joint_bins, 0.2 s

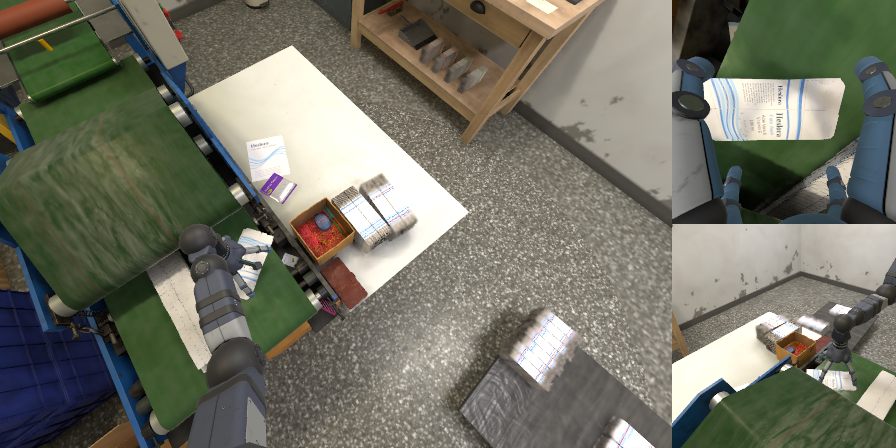R joints -51 29 62 -1 -91 -91, 290 356 875, 0 0 -100, -79 61 0, 150, tips 0 -97 139, 98 0 139, 0 98 139, -98 0 139. Torso joints 509. Base. Camera 251 22 1652, 33 14 -93, 39 -92 0

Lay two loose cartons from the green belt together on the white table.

128 128 128 130 128 126 255 128 128 128 128 128 128 128 128 128 128 128 128 120 128 128 128
